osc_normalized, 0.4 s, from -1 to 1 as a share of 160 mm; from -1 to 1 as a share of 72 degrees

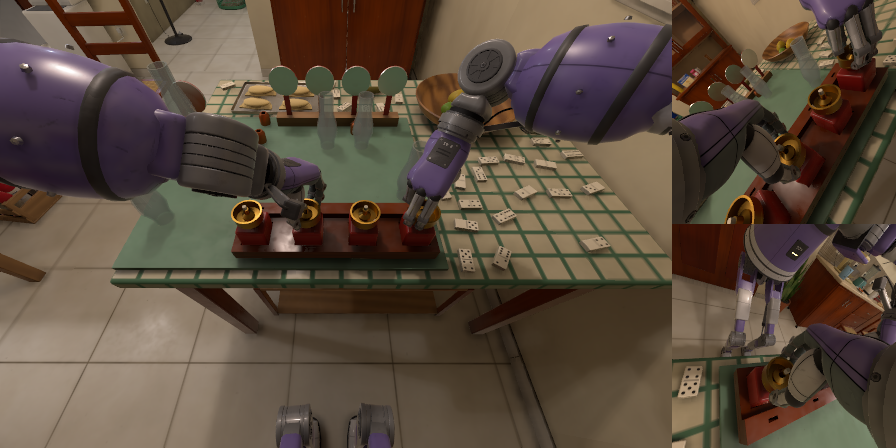R 449 -162 120, 0 0 -100, -78 63 0, 45, tips 14 15 124, 24 76 125, 6 74 125, -10 40 60. L 452 56 120, 0 1 -100, -88 47 1, 46, tips 17 -14 124, 23 -75 125, 6 -75 125, -10 -40 61. Base. Head 0 56. Camera 174 0 481, 57 0 -82, 0 -100 0

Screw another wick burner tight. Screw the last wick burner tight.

[0.005, 0.002, 0.000, 0.000, 0.000, -0.406, 0.37, 0.000, 0.000, 0.000, 0.000, 0.000, 0.000, 0.000, 0.000, 0.000, 0.000, 0.006, -0.010, -0.003, -0.001, 0.002, 0.001, 0.008, -0.413, 0.36, 0.000, 0.000, 0.000, 0.000, 0.000, 0.000, 0.000, 0.000, 0.000, 0.000, -0.005, -0.026, 0.000, 0.000, 0.000, 0.000, 0.000]
